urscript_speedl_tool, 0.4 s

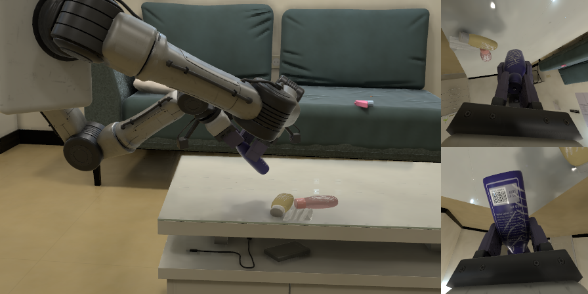R 76 369 1436, -54 83 -10, 46 19 -87, 51. L 40 329 1407, 57 69 45, -28 -36 89, 22. Base. Camera 509, 1 24 97, 100 -2 0

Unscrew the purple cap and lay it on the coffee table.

speedl(in_tool([0.000, 0.000, 0.000, 0.00, 0.00, 0.00]), a=5) # right
rq_move(144) # right
speedl(in_tool([0.001, 0.001, -0.002, 0.00, 0.01, -2.03]), a=5) # left
rq_move(255) # left
set_base([0.000, 0.000, 0.000])
